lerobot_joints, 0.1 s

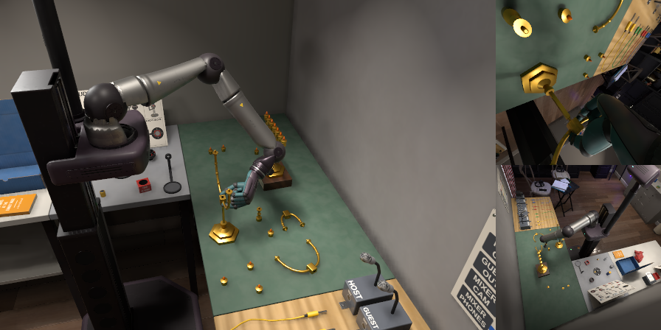R joints -25 87 -38 74 16 82 36, 375 -47 169, -95 16 -28, 0 -86 -51, 12, tips 15 28 124, 15 65 125, 7 45 62, -10 43 56, -22 42 51. Torso joints 884. Base. Camera 205 -1036 1024, 20 79 -58, 97 -24 0
{"j1.pos": -25.4, "j2.pos": 87.0, "j3.pos": -38.1, "j4.pos": 74.1, "j5.pos": 16.3, "j6.pos": 81.6, "j7.pos": 36.1, "grip.pos": 13, "thumb_x.pos": 15.0, "thumb_y.pos": 27.6, "thumb_z.pos": 123.7, "index_x.pos": 15.1, "index_y.pos": 64.7, "index_z.pos": 124.9, "middle_x.pos": 6.5, "middle_y.pos": 44.9, "middle_z.pos": 62.2, "ring_x.pos": -10.0, "ring_y.pos": 43.0, "ring_z.pos": 56.1, "little_x.pos": -22.0, "little_y.pos": 41.9, "little_z.pos": 50.7, "t1.pos": 884.1, "forward.pos": 0.0, "left.pos": 0.0, "turn_left.pos": 0.0}

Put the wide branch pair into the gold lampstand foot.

{"j1.pos": -25.1, "j2.pos": 87.9, "j3.pos": -37.8, "j4.pos": 73.3, "j5.pos": 16.5, "j6.pos": 81.5, "j7.pos": 36.5, "grip.pos": 0, "thumb_x.pos": 18.2, "thumb_y.pos": 64.4, "thumb_z.pos": 106.9, "index_x.pos": 22.3, "index_y.pos": 27.8, "index_z.pos": 106.1, "middle_x.pos": 6.5, "middle_y.pos": 44.9, "middle_z.pos": 62.1, "ring_x.pos": -10.2, "ring_y.pos": 42.8, "ring_z.pos": 56.0, "little_x.pos": -21.6, "little_y.pos": 42.0, "little_z.pos": 50.6, "t1.pos": 884.1, "forward.pos": 0.0, "left.pos": 0.0, "turn_left.pos": 0.0}
